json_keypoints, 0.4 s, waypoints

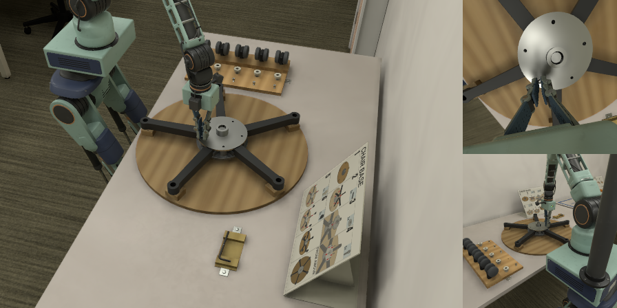R 484 -234 77, 1 0 -100, 99 -15 1, 7. Base. Camera 848 -1335 1116, -17 69 -70, 97 25 1
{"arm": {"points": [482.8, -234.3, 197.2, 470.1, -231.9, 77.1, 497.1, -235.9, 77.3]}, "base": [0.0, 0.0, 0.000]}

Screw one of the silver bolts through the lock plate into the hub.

{"arm": {"points": [483.6, -233.6, 197.2, 476.6, -225.8, 77.2, 491.1, -239.7, 77.2]}, "base": [0.1, 0.0, 0.000]}
